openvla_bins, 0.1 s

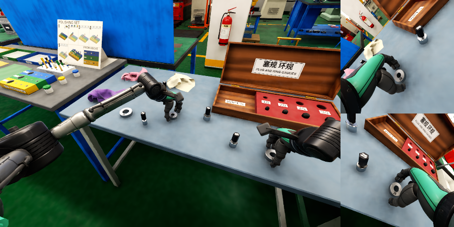R 334 133 490, 3 76 65, 39 -61 69, 60, tips 15 9 125, 24 84 125, 6 84 125, -10 40 66, -22 39 60. L 12 2 660, 3 76 65, -57 55 -61, 56, tips 15 -11 124, 24 -82 125, 6 -82 125, -10 -40 66, -22 -39 60. Base. Head 15 33. Camera 450, -4 -76 -65

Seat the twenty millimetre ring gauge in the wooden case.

128 128 128 128 128 128 155 128 128 128 128 127 128 128 126 128 128 128 128 128 128 128 128 128 128 128 128 128 140 128 125 128 128 130 128 128 130 128 128 128 128 128 128 128 128 128 128 128 128
